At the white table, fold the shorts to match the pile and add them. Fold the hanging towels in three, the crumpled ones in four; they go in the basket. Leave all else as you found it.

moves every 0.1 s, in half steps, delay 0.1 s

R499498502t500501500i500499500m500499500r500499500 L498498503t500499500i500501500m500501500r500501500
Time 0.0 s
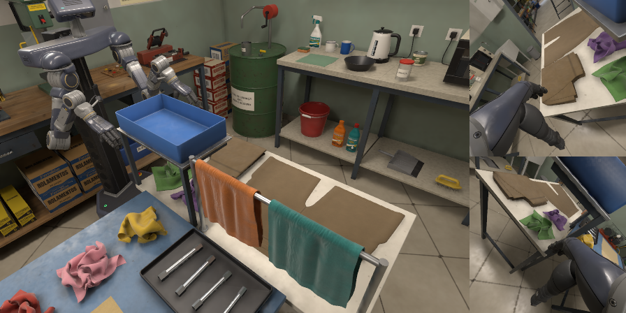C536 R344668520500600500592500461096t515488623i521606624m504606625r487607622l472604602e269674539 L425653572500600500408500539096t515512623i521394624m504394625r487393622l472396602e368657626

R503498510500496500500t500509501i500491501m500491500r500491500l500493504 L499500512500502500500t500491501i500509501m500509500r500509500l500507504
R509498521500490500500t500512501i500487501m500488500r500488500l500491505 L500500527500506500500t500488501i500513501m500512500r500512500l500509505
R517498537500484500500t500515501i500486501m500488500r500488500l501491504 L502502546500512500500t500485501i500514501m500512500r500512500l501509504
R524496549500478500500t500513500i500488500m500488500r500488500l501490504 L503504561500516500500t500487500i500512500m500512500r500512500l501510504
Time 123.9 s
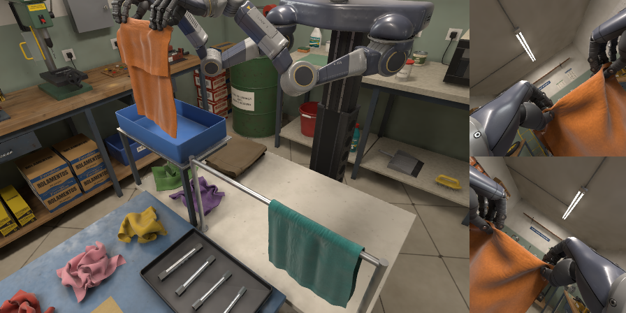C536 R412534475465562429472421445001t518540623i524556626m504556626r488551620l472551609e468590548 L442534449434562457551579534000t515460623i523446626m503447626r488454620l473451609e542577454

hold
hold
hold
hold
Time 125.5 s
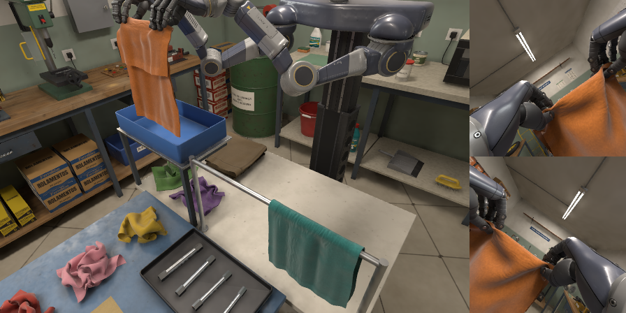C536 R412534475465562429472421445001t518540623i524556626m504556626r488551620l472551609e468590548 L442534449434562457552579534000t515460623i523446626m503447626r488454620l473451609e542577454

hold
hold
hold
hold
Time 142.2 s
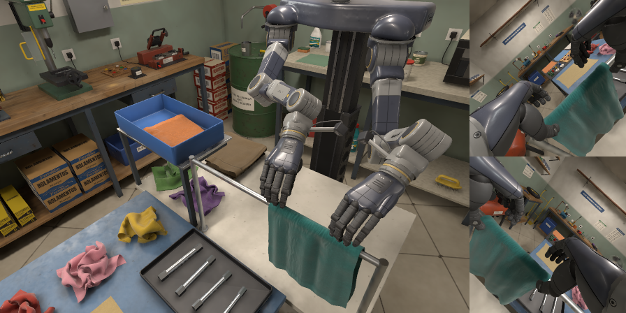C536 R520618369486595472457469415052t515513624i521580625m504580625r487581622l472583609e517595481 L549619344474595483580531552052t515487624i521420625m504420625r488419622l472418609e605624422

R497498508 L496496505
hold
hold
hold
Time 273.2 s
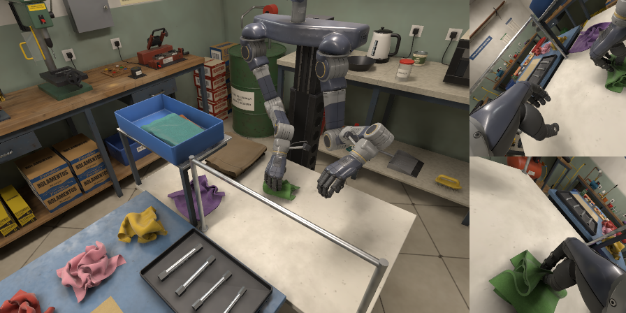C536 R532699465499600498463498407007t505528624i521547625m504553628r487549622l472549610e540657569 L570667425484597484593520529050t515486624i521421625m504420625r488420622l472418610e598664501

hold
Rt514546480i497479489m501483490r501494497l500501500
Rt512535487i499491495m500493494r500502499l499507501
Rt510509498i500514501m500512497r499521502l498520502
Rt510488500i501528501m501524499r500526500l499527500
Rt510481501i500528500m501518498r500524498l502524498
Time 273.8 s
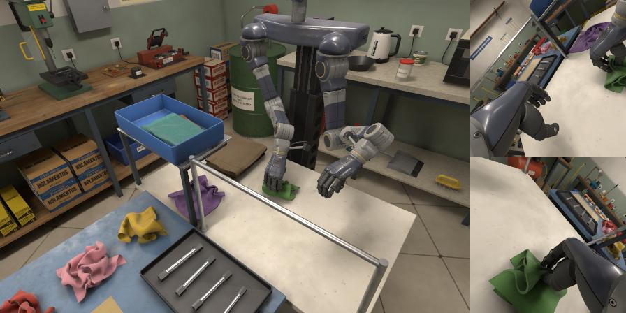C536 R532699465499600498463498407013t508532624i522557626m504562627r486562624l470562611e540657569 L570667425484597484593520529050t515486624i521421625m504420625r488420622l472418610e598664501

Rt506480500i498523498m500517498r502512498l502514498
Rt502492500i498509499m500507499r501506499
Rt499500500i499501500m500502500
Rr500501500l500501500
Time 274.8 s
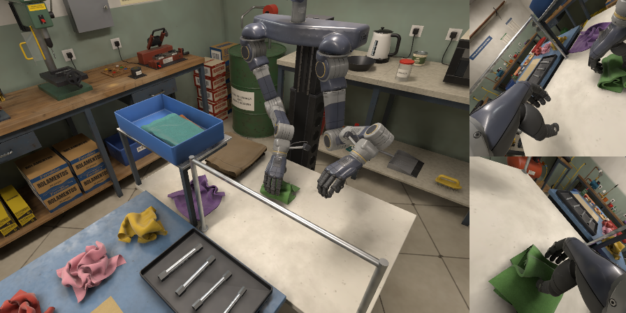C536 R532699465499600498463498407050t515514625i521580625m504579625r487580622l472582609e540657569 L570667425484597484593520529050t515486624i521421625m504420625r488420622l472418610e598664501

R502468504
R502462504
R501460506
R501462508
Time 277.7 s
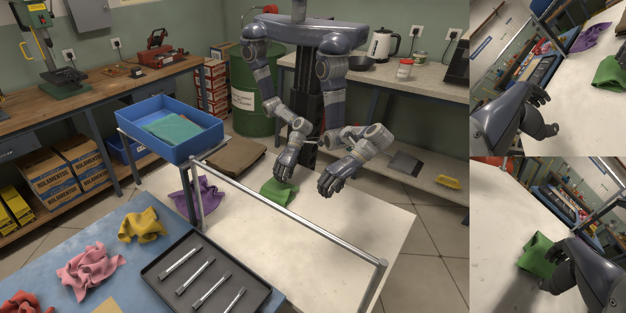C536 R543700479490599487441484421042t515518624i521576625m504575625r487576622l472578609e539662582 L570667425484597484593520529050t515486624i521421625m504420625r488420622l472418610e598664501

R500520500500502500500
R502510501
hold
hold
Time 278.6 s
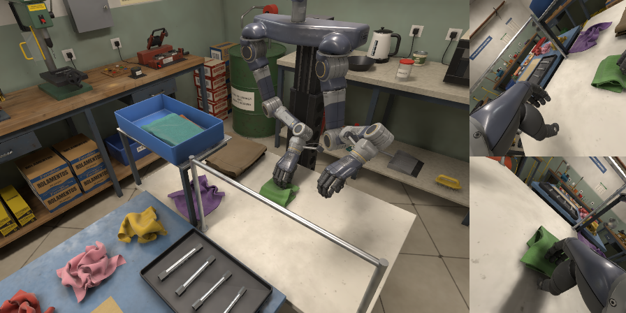C536 R543705479489599487440483422042t515518624i521576625m504575625r487576622l472578609e538662581 L570667425484597484593520529050t515486624i521421625m504420625r488420622l472418610e598663501

Rm499501501r500499500
hold
Rt500504500i500493499m500496500r500496500l500496500
R499506504500500500500t501505500m500495500r500495500l500495500
R499506504497500500500i500493500m500495500r500495500l500495500
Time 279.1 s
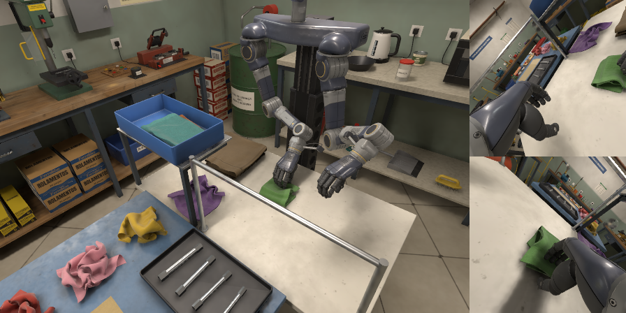C536 R544705479489599487440483422038t515520624i521573626m504574625r487574622l472576609e538662581 L570667425484597484593520529050t515486624i521421625m504420625r488420622l472418610e598664501

R499504504496500502500t500504500i500495500m500495500r500495500l500495500
R501504506498500503500t500504500i500494500m500495500r500495500l500495500
R501506506498500503500t500504500i500493499m500495500r500495500l500495500
R501506506495500504500t500505500i500493500m500495500r500494500l500495500
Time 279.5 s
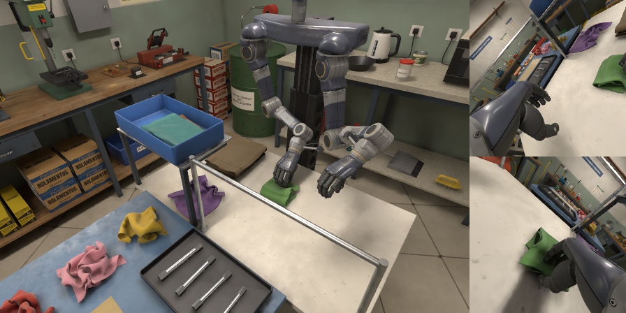C536 R544705479487598484440479423028t515525624i521567626m504568625r487568622l472569609e538662582 L570667425484597484593520529050t515486624i521421625m504420625r488420622l472418610e598664501

R501506506495500504500t500505500i500493500m500495500r500494500l500494500
R499506504495500504500t500505500i500493500m500495500r500494500l501494500
R499506504494500505500t500505500i500491499m500495500r500494500l501494500
R501506506493502507500t500506500i500491499m500495500r500494499l500494500e486504502
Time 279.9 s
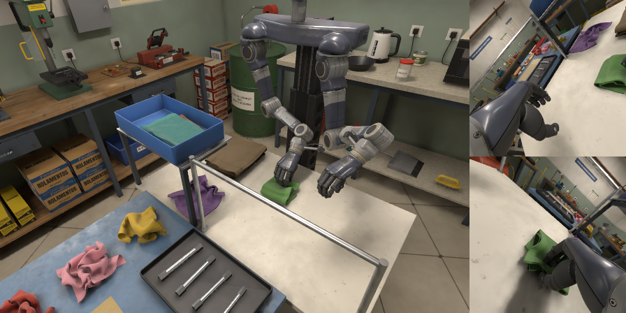C536 R543705478484597479441474424018t515529625i521562627m504563625r487562622l472562609e537663583 L570667425484597484593520529050t515486624i521421625m504420625r488420622l472418610e598664501

R501508506490502507500t500506500i500491499m500495500r500493499l500495500
R500508507489500509500t501507500i500496499m500495500r500494500l500494500
R500508507493500507500t501503499m500494499r500494500l500494500
R499510504495500504500m501493500r500494500l500494500
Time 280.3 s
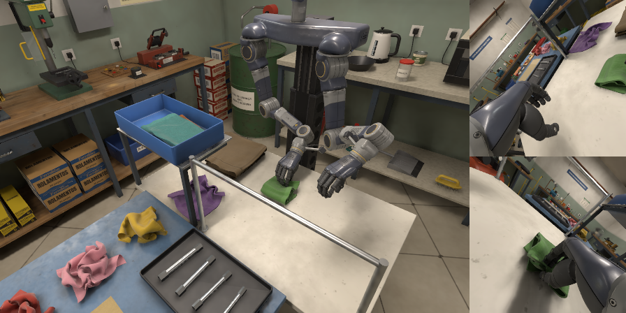C536 R544705479478593472443464426011t514533626i521557627m503560626r487555622l472555610e535664584 L570667425484597484593520529050t515486624i521421625m504420625r488420622l472418610e598664501

Rt501513496i499490497m501496498l500498500
Rt503528490i499483494m501493496r501496499
R498508503t505540481i498476490m501490494
Rt505539478i498476488m501489494
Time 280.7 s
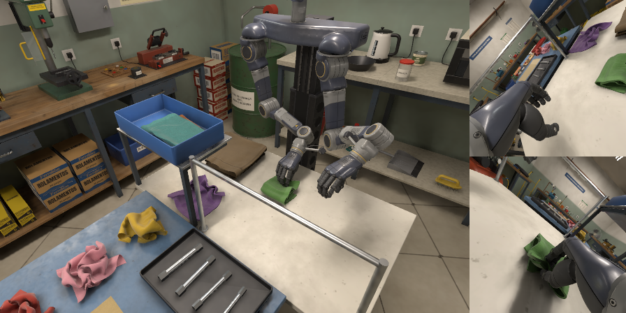C536 R544705479477593470443462427004t515537624i522555626m504557625r487552623l472551610e534664584 L570667425484597484593520529050t515486624i521421625m504420625r488420622l472418610e598664501

Rt505538479
hold
Ri498475488r500497499l500499500
hold
R498506503m500488495r501493497
R498500503
R498490503
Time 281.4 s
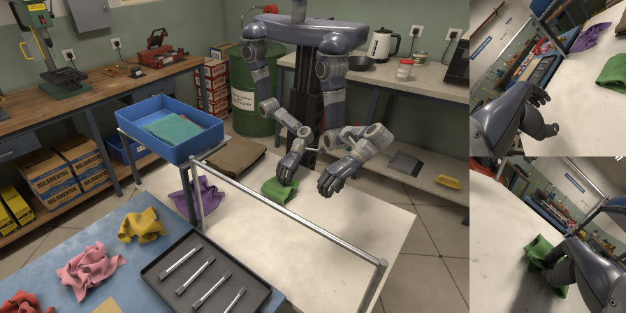C536 R544705479477593470443462427002t515539624i521555626m504557625r487550622l472551610e534664584 L570667425484597484593520529050t515486624i521421625m504420625r488420622l472418610e598664501

R496478502t505538479
R496468499
R495462496m500488494
R495460494i498474488
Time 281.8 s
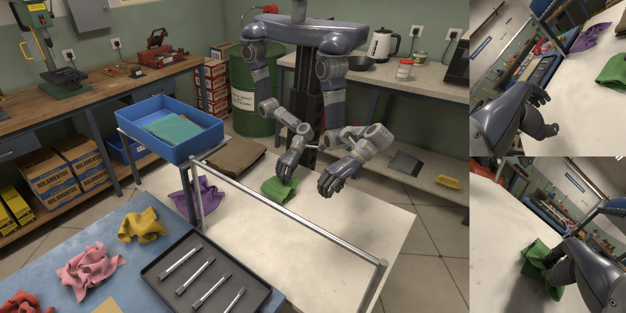C536 R543700478477593470443463427002t515539624i521555626m504557626r488546620l472551610e534664585 L570667425484597484593520529050t515486624i521421625m504420625r488420622l472418610e598664501

R490460490
R487462488503500500500i498474488l500499500
R485464487504500498500
R485468487
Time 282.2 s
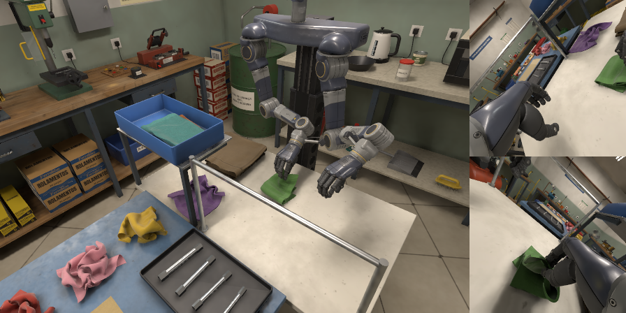C536 R541692476478593472443464426002t515539624i521555627m503557625r488546620l472550610e535664583 L570667425484597484593520529050t515486624i521421625m504420625r488420622l472418610e598664501

R488474489501500498500
R490482493
R494490495
hold
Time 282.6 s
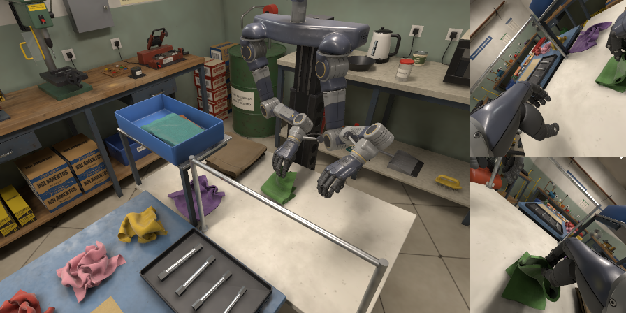C536 R538687473479594473442466426002t515539624i521555627m503557625r488546620l472550610e536663580 L570667425484597484593520529050t515486624i521421625m504420625r488420622l472418610e598664501

hold
hold
R497488498501500498500
R490476493
R485462487504500498500
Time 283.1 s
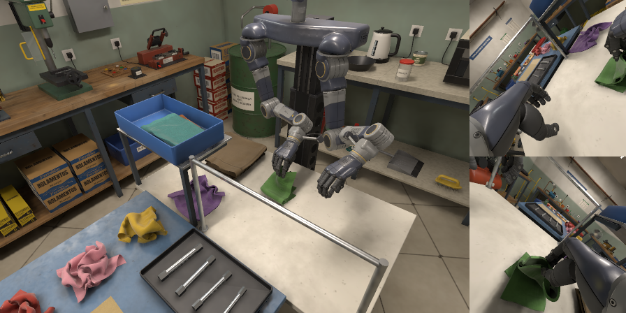C536 R538686472479594473442466426002t515539624i521555627m503557625r488546620l472550610e537662579 L570667425484597484593520529050t515486624i521421625m504420625r488420622l472418610e598664501

R481454482505500496500
R481444482505500496500
R483440485504500498500e522478469
R487438488504500498500
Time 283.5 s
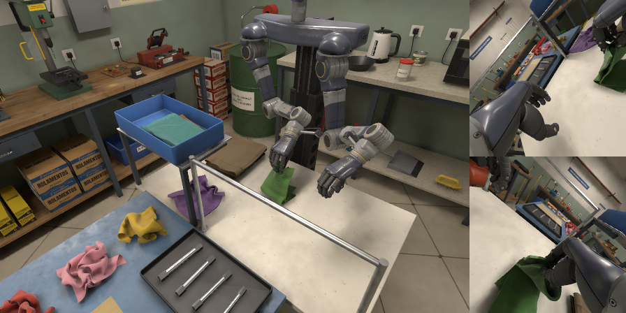C536 R534677468482595476442470425002t515539624i521555627m503557625r488546620l472550610e539660574 L570667425484597484593520529050t515486624i521421625m504420625r488420622l472418610e598664501

R491438491505500496500
R494436495
R496434499502500497500
R497436500505500496500
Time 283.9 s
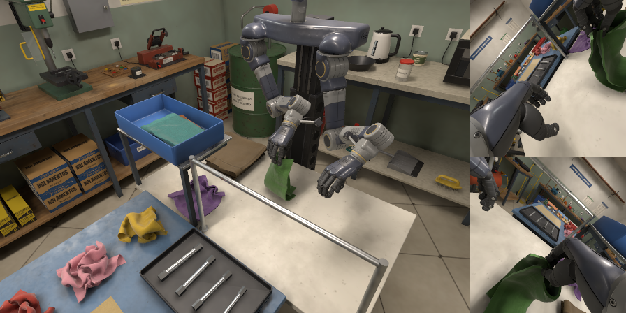C536 R532663466484596479441473424002t515539624i521555626m503557625r488546620l472550610e543655567 L570667425484597484593520529050t515486624i521421625m504420625r488420622l472418610e598663501

R497436500
R497438500504500498500
R497442500
R499454502502500497500m502488495
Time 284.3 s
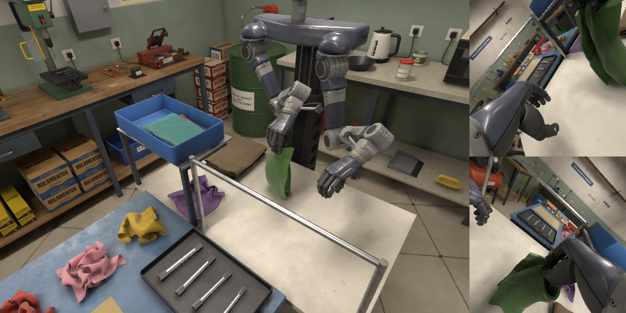C536 R531649465486597482440477423002t515539624i521554626m503556625r488546620l472550610e546649561 L570667425484597484593520529050t515486624i521421625m504420625r488420622l472418610e598663501

R500466503
R500480503
Rt506539478
hold
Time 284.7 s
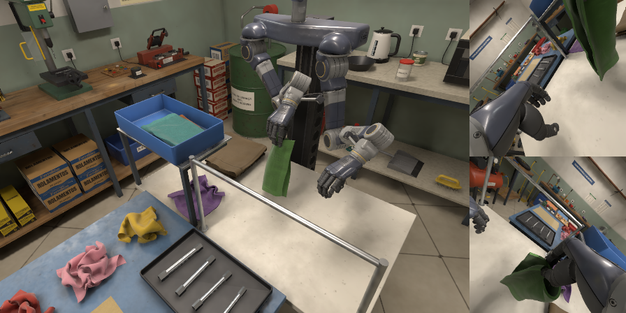C536 R531642465487598483440479423002t515539624i521554626m504556625r488545620l472550610e548645557 L570667425484597484593520529050t515486624i521421625m504420625r488420622l472418610e598663501

hold
hold
hold
hold
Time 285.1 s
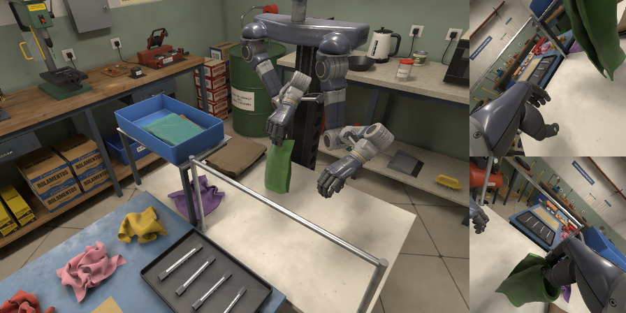C536 R531642465487598483440479423002t515539624i521554626m504556625r488545620l472550610e548645557 L570667425484597484593520529050t515486624i521421625m504420625r488420622l472418610e598663501

hold
hold
hold
hold
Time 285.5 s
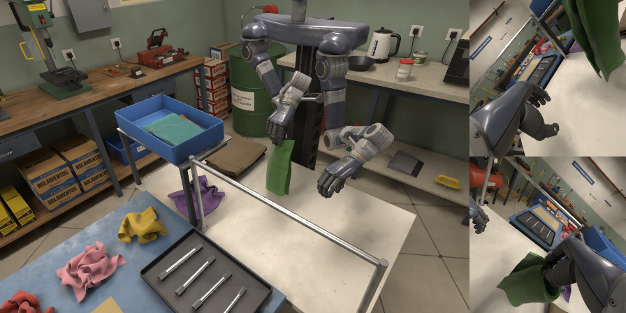C536 R531642465487598483440479423002t515539624i521554626m504556625r488545620l472550610e548645557 L570667425484597484593520529050t515486624i521421625m504420625r488420622l472418610e598663501

hold
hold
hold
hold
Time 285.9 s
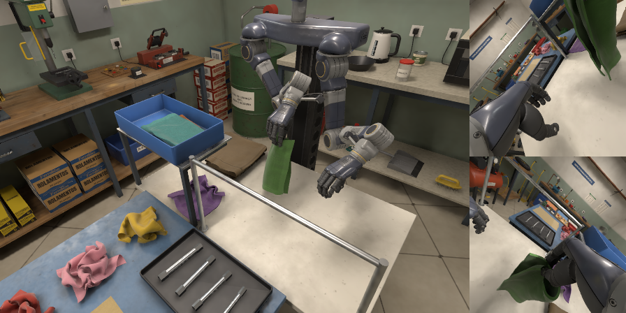C536 R531642465487598483440479423002t515539624i521554626m504556625r488545620l472550610e548645557 L570667425484597484593520529050t515486624i521421625m504420625r488420622l472418610e598663501

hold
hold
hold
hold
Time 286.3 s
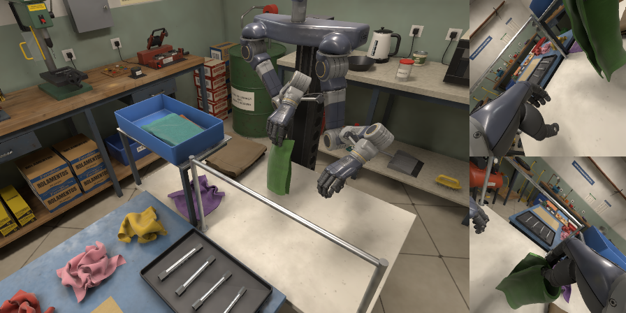C536 R531642465487598483440479423002t515539624i521554626m504556625r488545620l472550610e548645557 L570667425484597484593520529050t515486624i521421625m504420625r488420622l472418610e598663501

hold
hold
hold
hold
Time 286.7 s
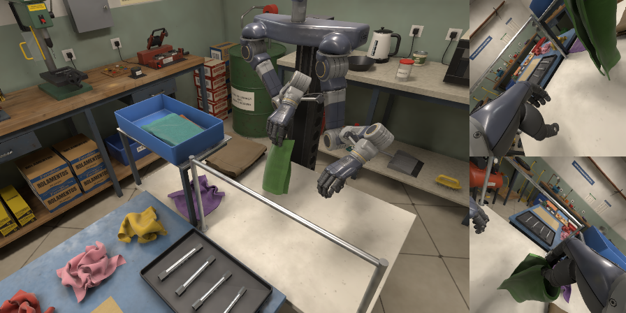C536 R531642465487598483440479423002t515539624i521554626m504556625r488545620l472550610e548645557 L570667425484597484593520529050t515486624i521421625m504420625r488420622l472418610e598663501

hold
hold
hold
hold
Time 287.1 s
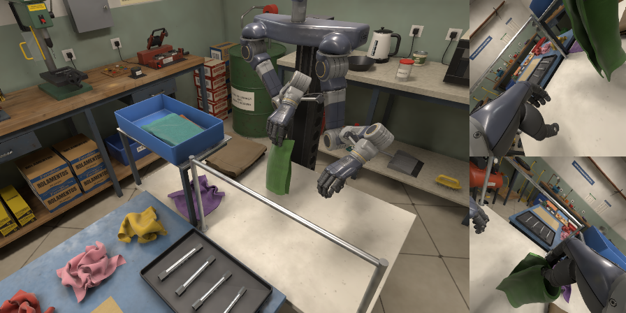C536 R531642465487598483440479423002t515539624i521554626m504556625r488545620l472550610e548645557 L570667425484597484593520529050t515486624i521421625m504420625r488420622l472418610e598663501

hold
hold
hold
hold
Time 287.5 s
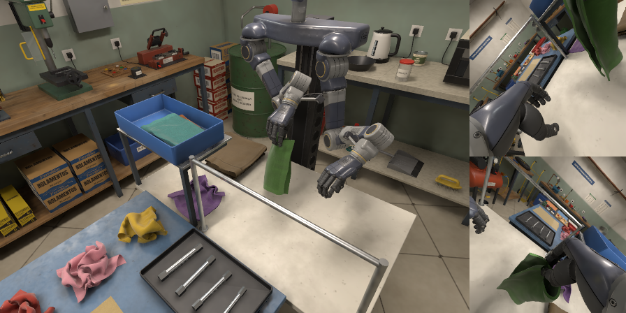C536 R531642465487598483440479423002t515539624i521554626m504556625r488545620l472550610e548645557 L570667425484597484593520529050t515486624i521421625m504420625r488420622l472418610e598663501

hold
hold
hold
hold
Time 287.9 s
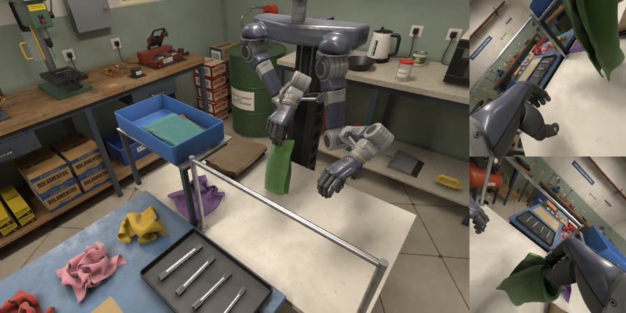C536 R531642465487598483440479423002t515539624i521554626m504556625r488545620l472550610e548645557 L570667425484597484593520529050t515486624i521421625m504420625r488420622l472418610e598663501

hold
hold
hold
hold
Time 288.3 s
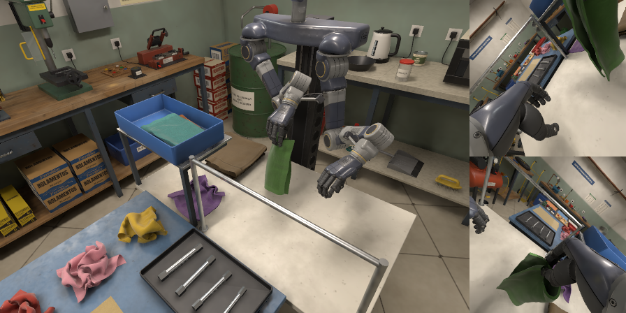C536 R531642465487598483440479423002t515539624i521554626m504556625r488545620l472550610e548645557 L570667425484597484593520529050t515486624i521421625m504420625r488420622l472418610e598663501

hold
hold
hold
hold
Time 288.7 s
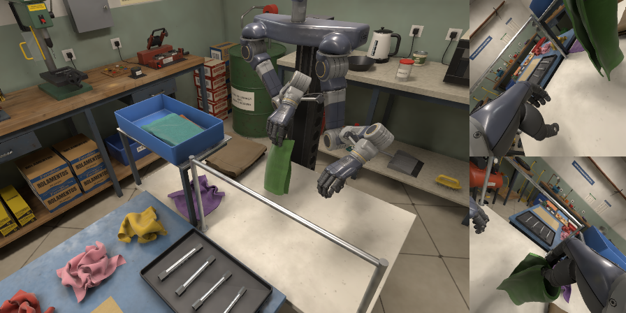C536 R531642465487598483440479423002t515539624i521554626m504556625r488545620l472550610e548645557 L570667425484597484593520529050t515486624i521421625m504420625r488420622l472418610e598663501

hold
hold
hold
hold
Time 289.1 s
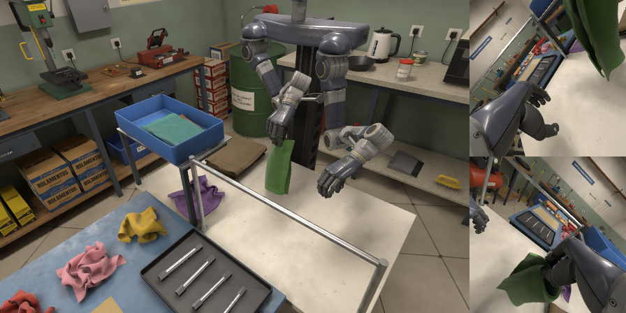C536 R531642465487598483440479423002t515539624i521554626m504556625r488545620l472550610e548645557 L570667425484597484593520529050t515486624i521421625m504420625r488420622l472418610e598663501

R505496516500498500500e510502507
R509494531501496498500
R516492546501494498500
R519490556503490500500
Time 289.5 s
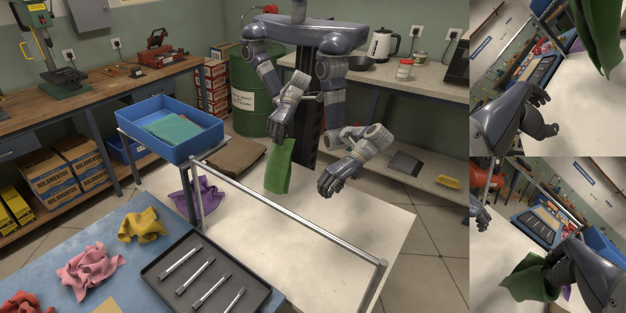C536 R532642468488598483441479422002t515539624i521554626m504556625r488545620l472550610e549646559 L570667425484597484593520529050t515486624i521421625m504420625r488420622l472418610e598664501

R521492562503486500500
R524494566503486500500
R524498566504484498500
R524502566505482496500
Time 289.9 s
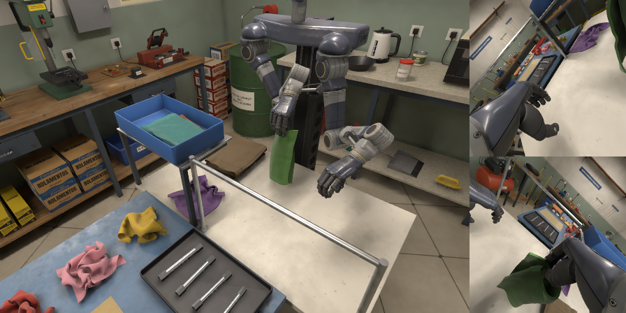C536 R537640481490598484448481417002t515539624i521554626m504556625r488545620l472550610e549651566 L570667425484597484593520529050t515486624i521421625m504420625r488420622l472418610e598664501

R524512566507480497500
R521522560507478497500
R506528522508486496500
R490532480508496496500
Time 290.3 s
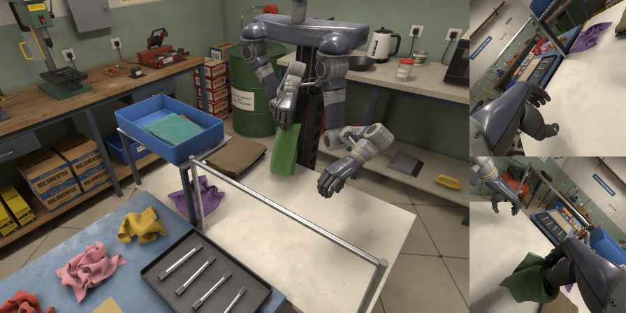C536 R543643494494599486461485409001t516539624i521554626m504556625r488545620l472550610e547656574 L570667425484597484593520529050t515486624i521421625m504420625r488420622l472418610e598664501

R479536450508500496500e501490481
R476536438507500497500
R476532438506500499500
R476530441503500500500
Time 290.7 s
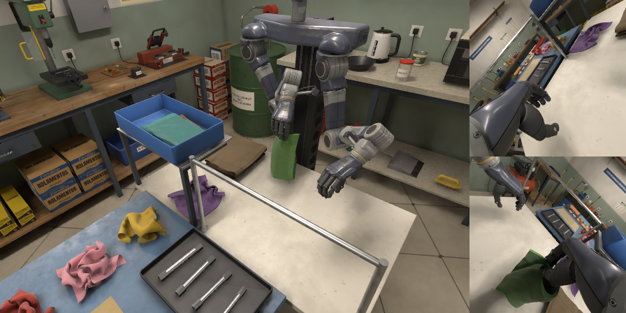C536 R539651486497600492463492408001t516539624i521554626m504556625r488545620l472550610e546655571 L570667425484597484593520529050t515486624i521421625m504420625r488420622l472418610e598663501

R477528444501500498500
R475530445501500498500
R477534446501500498500
R478538449503500500500
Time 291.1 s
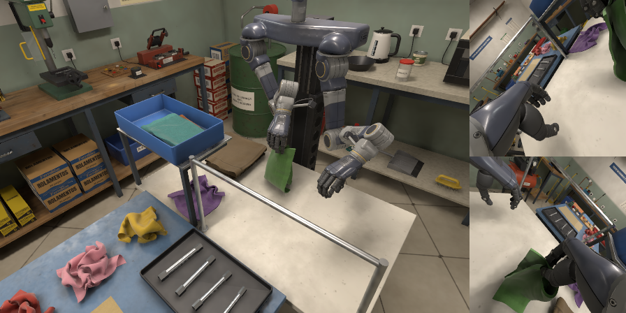C536 R534658473498600495463495407001t516539624i521554626m504556625r488545620l472550610e544652564 L570667425484597484593520529050t515486624i521421625m504420625r488420622l472418610e598664501

R479540450
R480542453501500498500
R481546454501500498500
R482548457501500498500
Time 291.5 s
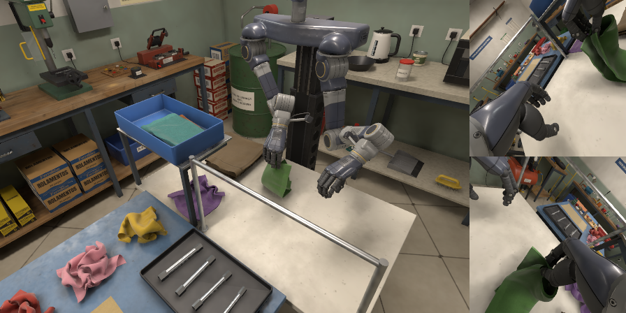C536 R529667461499600497463497407001t516539624i521554626m504556625r488545620l472550610e542649558 L570667425484597484593520529050t515486624i521421625m504420625r488420622l472418610e598664501

R483550458e492484477
R484550461500500500500
R484552464502500501500
R484554464501500498500
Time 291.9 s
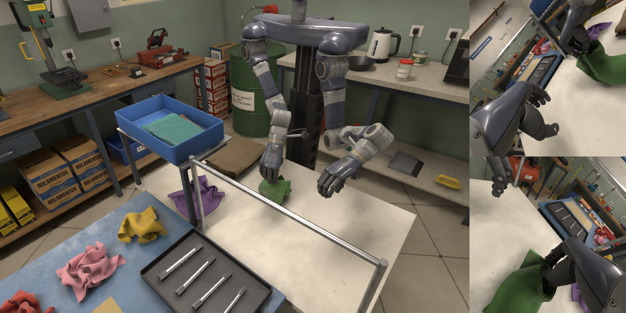C536 R525678452499600499463499407001t516539624i521554626m504556625r488545620l472550610e539646553 L570667425484597484593520529050t515486624i521421625m504420625r488420622l472418610e598663501

R486556465
R486556468500500500500
R489554475
R491550479
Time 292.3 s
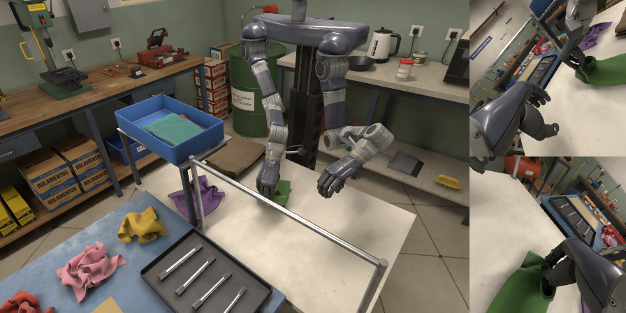C536 R522691443500600501463501407001t516538624i521554626m504556625r488545620l472550610e534642546 L570667425484597484593520529050t515486624i521421625m504420625r488420622l472418610e598663501

R492540484
R494528491
R497514498
hold
